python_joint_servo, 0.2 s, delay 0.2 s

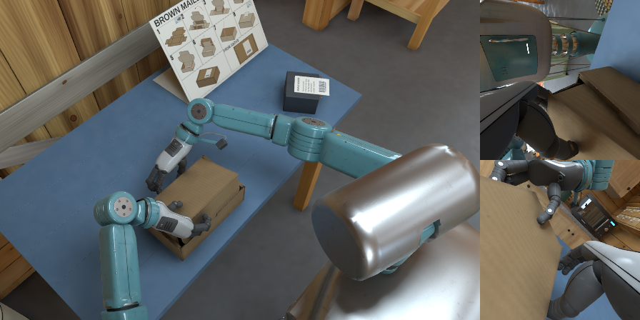R joints 81 5 -61 37 103 -68 -70, 620 15 892, 1 24 -97, 4 97 24, 61, tips 13 8 124, 21 83 126, 4 84 126. L joints 63 24 -42 84 102 -98 -136, 489 53 937, 25 -70 -67, 97 19 16, 56, tips 12 -9 124, 20 -82 126, 3 -80 126. Torso joints 259. Base. Camera 119 324 1823, 36 -44 -82, -74 -67 3
right.servo_j([1.405, 0.080, -1.056, 0.644, 1.806, -1.179, -1.222])
right.gripper.move(0.061)
right.move_thumb(0.013, 0.008, 0.124)
right.move_index(0.021, 0.083, 0.126)
right.move_middle(0.004, 0.084, 0.126)
left.servo_j([1.106, 0.416, -0.740, 1.474, 1.778, -1.703, -2.378])
left.gripper.move(0.056)
left.move_thumb(0.012, -0.009, 0.124)
left.move_index(0.020, -0.082, 0.126)
left.move_middle(0.003, -0.080, 0.126)
torso.move(0.259)
base.move(0.000, 0.000, 0.000)

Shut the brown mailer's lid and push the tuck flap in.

right.servo_j([1.404, 0.080, -1.057, 0.649, 1.806, -1.178, -1.218])
right.gripper.move(0.059)
right.move_thumb(0.017, 0.011, 0.125)
right.move_index(0.022, 0.084, 0.125)
left.servo_j([1.046, 0.424, -0.726, 1.509, 1.791, -1.652, -2.307])
left.gripper.move(0.071)
left.move_thumb(0.015, 0.000, 0.124)
left.move_index(0.021, -0.091, 0.126)
left.move_middle(0.004, -0.091, 0.126)
